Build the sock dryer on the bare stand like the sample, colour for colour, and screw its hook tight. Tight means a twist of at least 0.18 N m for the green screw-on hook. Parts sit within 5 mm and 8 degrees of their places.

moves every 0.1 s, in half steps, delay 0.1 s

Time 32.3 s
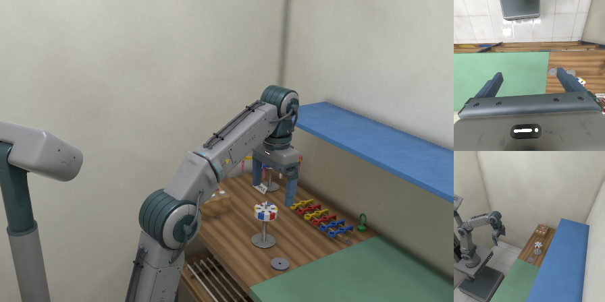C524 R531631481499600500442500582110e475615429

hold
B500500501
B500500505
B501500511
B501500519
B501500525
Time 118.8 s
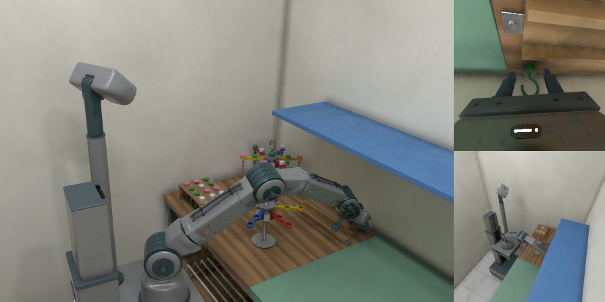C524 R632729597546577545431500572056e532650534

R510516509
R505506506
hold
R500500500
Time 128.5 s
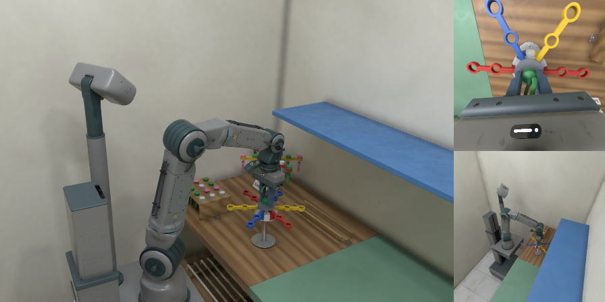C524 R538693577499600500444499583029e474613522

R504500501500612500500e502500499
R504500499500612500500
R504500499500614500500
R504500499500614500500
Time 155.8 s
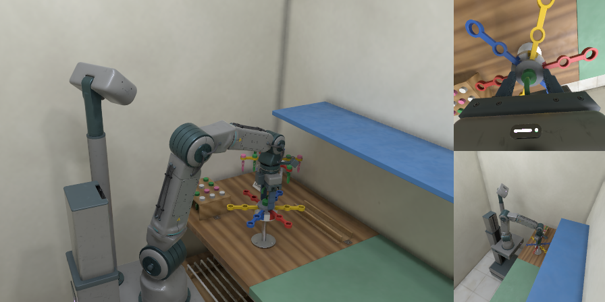C524 R539694577499600501533501406056e479613517

hold
R500500500500502500460
R500500500500500500460
R500500500500500500464
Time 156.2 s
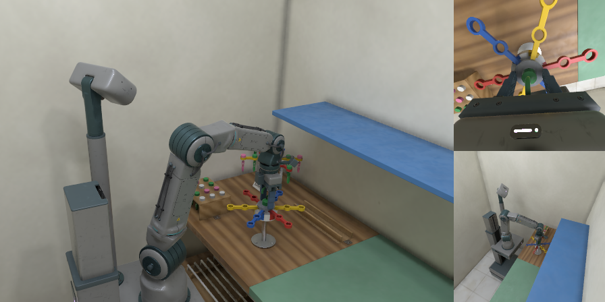C524 R539694577499600501534501406036e479613517

hold
R501500498500522500500
R501500498500564500500
R500500500500598500500
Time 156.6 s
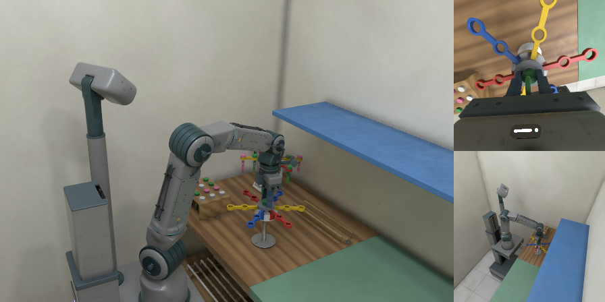C524 R539694577499600501529501404029e478613518

R500500500500614500500
R500500500500616500500
R500500500500616500500
R502500501500616500500
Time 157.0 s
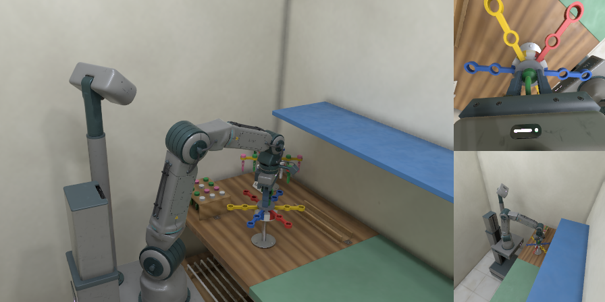C524 R539694577499600500457500410028e475613520

R502500501500616500500
R502500501500618500500
R502500501502616501500
R501500502502616501500
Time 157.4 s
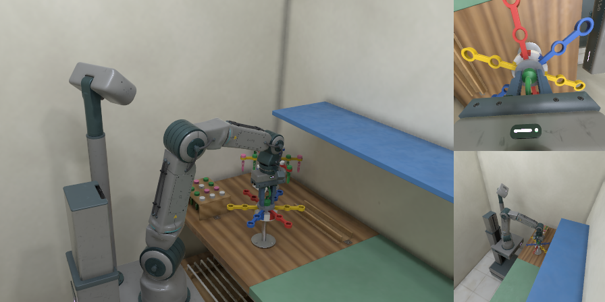C524 R538694577500600500405500469028e474612522

R501500502502616501500
R503500503500618500500
R503500503500618500500
R504500501502616501500
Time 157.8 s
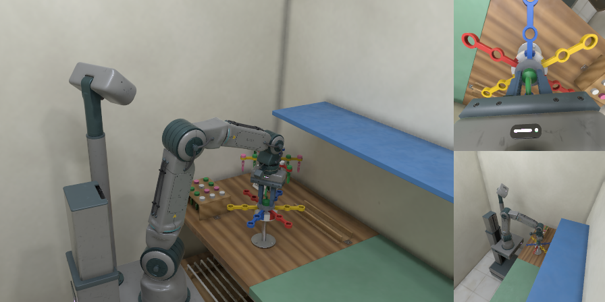C524 R538694577499600500412499548029e473612523

R504500501502616501500
R504500501502616501500
R504500501502616501500
R504500501502606501500
